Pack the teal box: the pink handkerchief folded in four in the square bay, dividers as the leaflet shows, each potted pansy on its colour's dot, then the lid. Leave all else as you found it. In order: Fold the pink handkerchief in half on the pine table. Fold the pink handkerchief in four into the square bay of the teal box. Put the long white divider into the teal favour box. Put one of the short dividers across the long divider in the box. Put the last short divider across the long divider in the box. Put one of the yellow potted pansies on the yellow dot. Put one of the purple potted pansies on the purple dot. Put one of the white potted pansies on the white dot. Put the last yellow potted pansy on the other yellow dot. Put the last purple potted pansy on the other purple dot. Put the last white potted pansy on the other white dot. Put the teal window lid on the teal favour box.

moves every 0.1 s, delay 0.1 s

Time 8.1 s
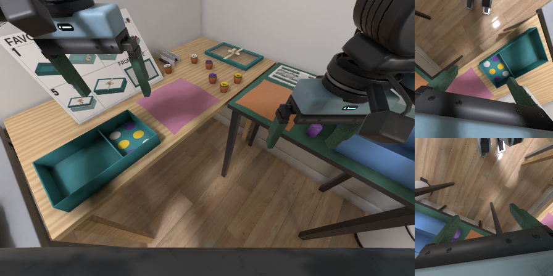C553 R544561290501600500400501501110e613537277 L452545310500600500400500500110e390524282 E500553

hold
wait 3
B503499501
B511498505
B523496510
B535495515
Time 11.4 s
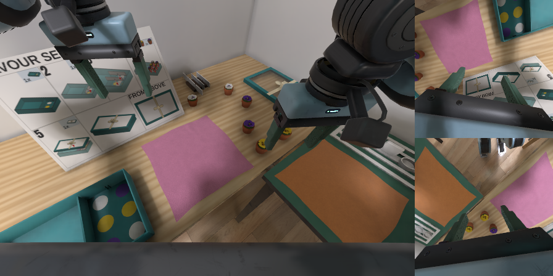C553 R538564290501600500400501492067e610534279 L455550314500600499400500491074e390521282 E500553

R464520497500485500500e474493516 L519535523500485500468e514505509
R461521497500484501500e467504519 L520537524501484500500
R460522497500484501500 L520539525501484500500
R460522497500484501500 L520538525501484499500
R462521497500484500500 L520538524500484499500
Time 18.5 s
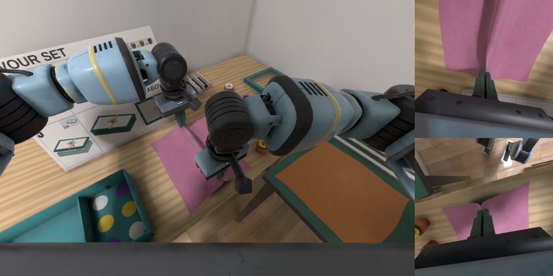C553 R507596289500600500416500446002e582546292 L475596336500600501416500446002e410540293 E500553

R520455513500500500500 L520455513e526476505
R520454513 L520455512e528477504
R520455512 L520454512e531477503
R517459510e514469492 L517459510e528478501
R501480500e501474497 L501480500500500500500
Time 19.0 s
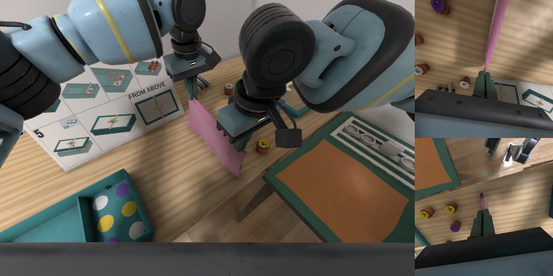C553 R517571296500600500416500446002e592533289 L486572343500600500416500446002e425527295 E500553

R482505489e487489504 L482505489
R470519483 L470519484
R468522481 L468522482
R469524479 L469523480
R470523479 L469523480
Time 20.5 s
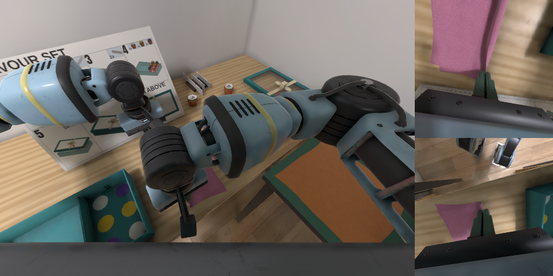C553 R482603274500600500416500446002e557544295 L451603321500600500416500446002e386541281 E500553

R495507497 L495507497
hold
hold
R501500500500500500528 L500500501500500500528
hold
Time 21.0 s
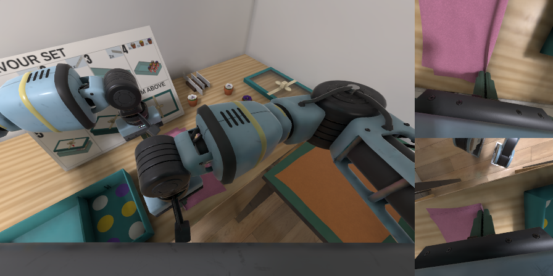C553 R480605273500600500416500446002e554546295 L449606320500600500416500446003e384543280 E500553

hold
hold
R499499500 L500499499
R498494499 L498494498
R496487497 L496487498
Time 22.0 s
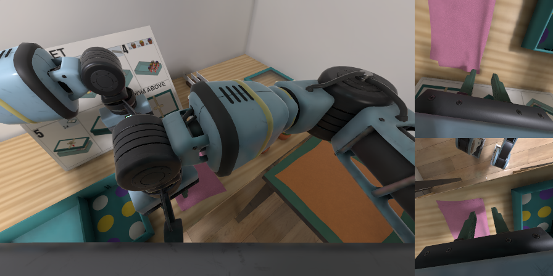C553 R479592272500600500418500443035e552540295 L446592317501600501414501450035e381538277 E500553

R513493514500484502500 L494493488502516500500
R514498515500482502500 L492498488502517500500
R514499516501482502500 L492498488502518500500
R515499515501482502500 L494499487502518500500
R515499515500482502500 L495499487502518500500
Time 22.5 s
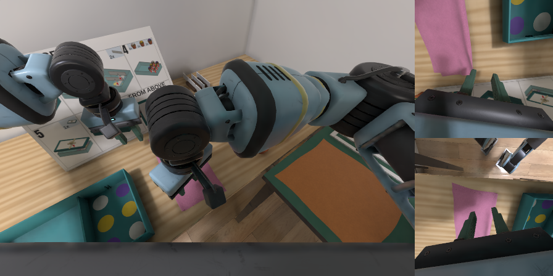C553 R486589280495600500439498420035e563539296 L442588311502600505402503479035e375536272 E500553

R515498515500483502500 L498499488502518500500
R515499516501483502500e520498497 L501500490502518500500
R515499515501482502500 L506501491502517500500
R514499515501482502500 L510502492502517499500
R512499515501482502500 L513503493501518499500
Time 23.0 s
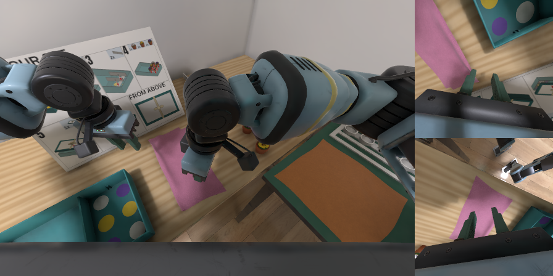C553 R495588288492600499469496405035e575540295 L443589305504600508401503512035e371536268 E500553

R509499516501482502500 L514503494502518500500
R506501517500482502500 L515503493502518500500e505498506
R502502518500482502500 L515503493502518500500
R498503519501482502500 L515503493502518499500
R495504519501483502500 L514503494502517499500
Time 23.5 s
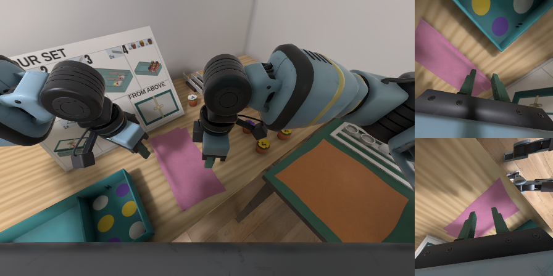C553 R498588298488599496507497400035e580542293 L452590301509599509413503548035e374537271 E500553

R493504519501483502500 L514503494502517500500
R492504519501482502500e492500502 L515503493502517500500
R492504519501482502500 L515503493502518499500
R493504519501483502500 L514503493502518499500
R493504517501484502500 L513503494502516500500
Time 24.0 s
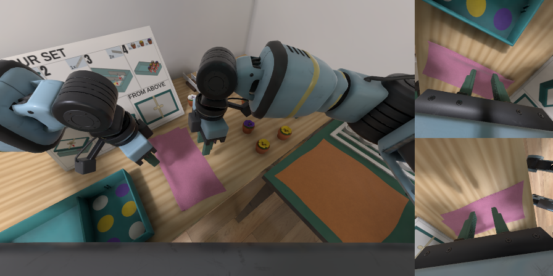C553 R494590307487599493536498407035e577542294 L459592298513599510431502572035e377538274 E500553

R494504515501486502500 L511502495502513500500
R496503511500490502500 L508501496501510500500e505498504
R497501507500494501500 L505501497501506499500e501497501
L502501499500503499500
R500500501501499500500 L500500499500501500500
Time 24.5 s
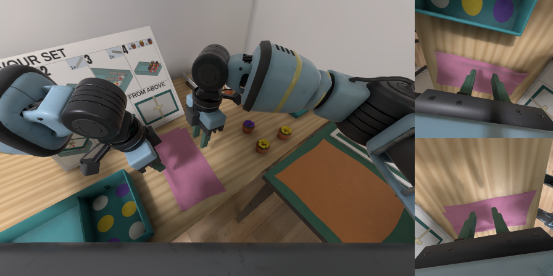C553 R492592313486598490554499416035e573544294 L463593295515598510446500584035e380538277 E500553

hold
L501500500
hold
hold
hold
R499504498500502500500 L501504502500501500500
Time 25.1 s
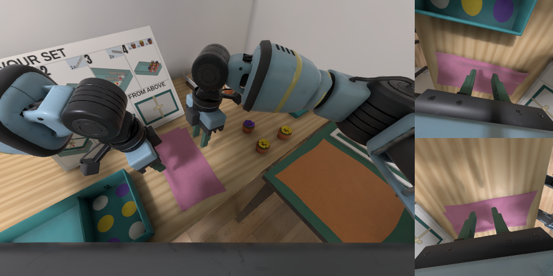C553 R492592314486599491554500416035e573544294 L464592295515598509446500584035e380538277 E500553

R497509496500503500500 L503509503500502500500
R496516494500504500500 L504515504500504500500
R495520494500505500500 L505518505500505500500
R496520495500504500500 L504519504
R497518496 L503517504500502500500
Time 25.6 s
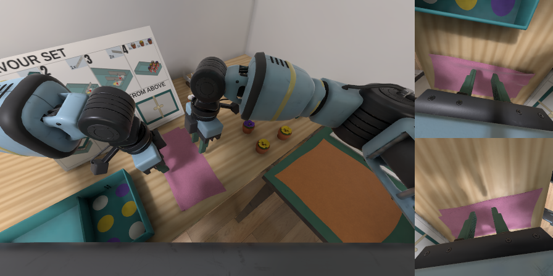C553 R490599311485599492548500412035e572549294 L465599297515598508451500587035e382542278 E500553

R499516498500501500500 L502515501
R500512499e501503499 L501511501
R500506500 L500506500
hold
hold
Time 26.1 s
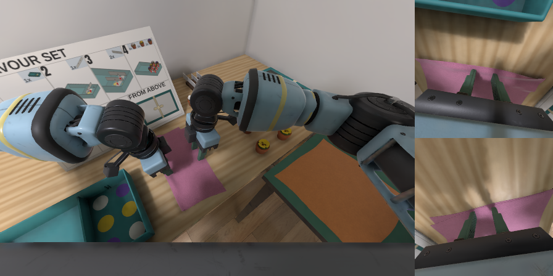C553 R490605310485599492547500412035e572551294 L466606298515599508453500588035e383545279 E500553

hold
R500501500 L500501500
R500504500 L500503501
R499506500 L501504501
R499505499 L501505500
R499506499 L501506500
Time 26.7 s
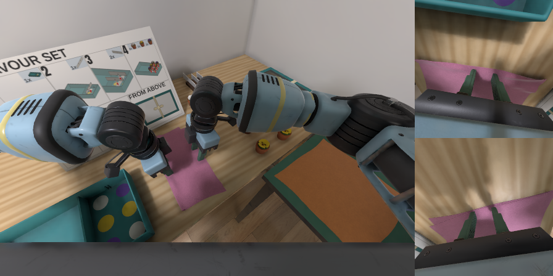C553 R490607311485599492547500412035e572552294 L466606298515598508453500588035e383546279 E500553

hold
L500505500
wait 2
R499506500499500501495 L500505500500500500495
hold
R500506500500500500495 L500505500500500500495
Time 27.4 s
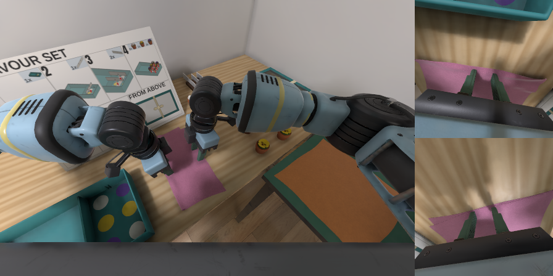C553 R489607311485599492547500412034e572552294 L466606298515598508453500588030e383546279 E500553

R500506500500500500495
L499505501500500500495
R500506500500500500495
L499505500500500500495
R500506500500500500495
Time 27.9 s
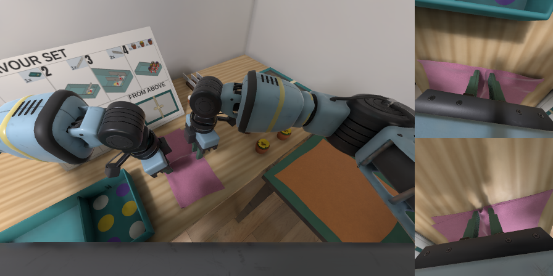C553 R489607310485598492547500412021e572552294 L466606298516598508453500588021e383546279 E500553

L500505500499500501495
R500506501499500500495
L499505501500500500497
R500506501500500500497
L499505501500500500497
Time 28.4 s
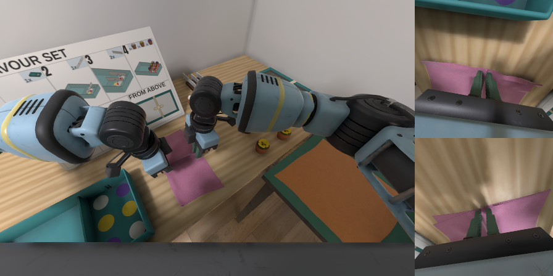C553 R489607310484598492547500412009e572552294 L466606298516598508453500588009e383546279 E500553

R501506500500501500497
L499505500499500500497
hold
hold
R500506500500500499497 L500505500500500501500
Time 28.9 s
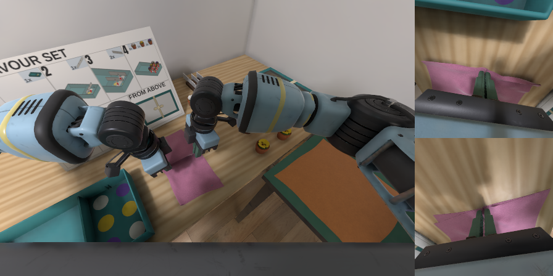C553 R489606310484598492547501411005e572552294 L466606298516598508453501588002e383546279 E500553

hold
L500505500500500500505
hold
hold
R501506500499500500505
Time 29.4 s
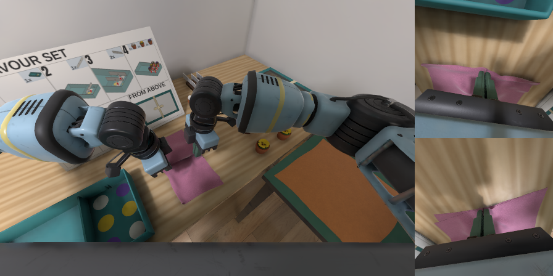C553 R489607310484598493547501411003e572552294 L466606299516598509453500588002e383546279 E500553

hold
hold
R501500500 L499499499
R501493500 L499492499
R500482501 L500481500
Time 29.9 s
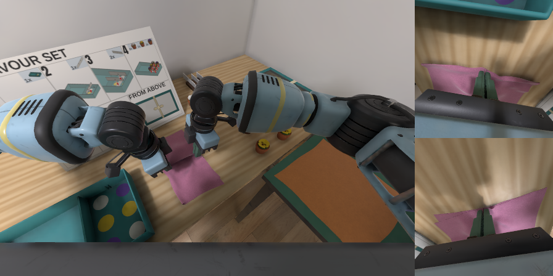C553 R489606310484598492547500412003e572552294 L466606298516598508453500588002e383546279 E500553

R501472500 L500472500
R501464499 L499464499
R501458500 L499458499
R500455500e498474502 L499456499e501474501
R500455500e496472502 L499455499
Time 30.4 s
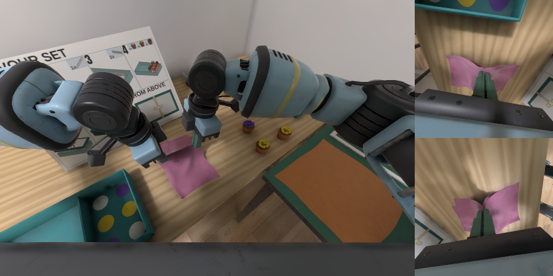C553 R490590310484598492546500411003e572544295 L466590298516598509453500588002e382538279 E500553

R501455500 L499455499
R501456500 L499456499499500501500
R501460500 L499460499
R502465501500499499500 L499466499
R501474501 L499475500
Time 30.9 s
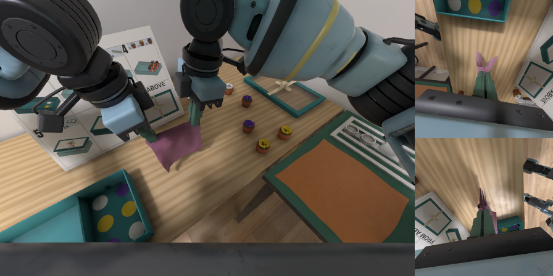C553 R489566310484598492546500411003e570531295 L466565298516598508453500588002e384525278 E500553

R501483501 L499483500
R501492501 L499492500
hold
hold
hold
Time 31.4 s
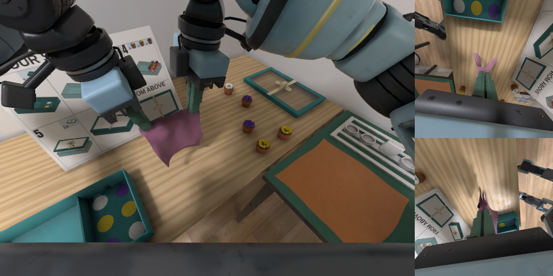C553 R490557310484598491547500412003e568526294 L466557298516598508453500588002e385521278 E500553

hold
hold
hold
hold
hold
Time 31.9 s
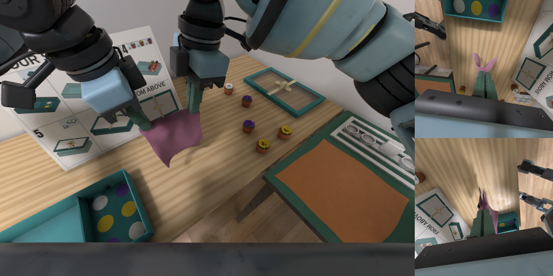C553 R490557310484598491547500412003e568526294 L466557298516598508453500588002e385521278 E500553

hold
hold
hold
hold
B500500505
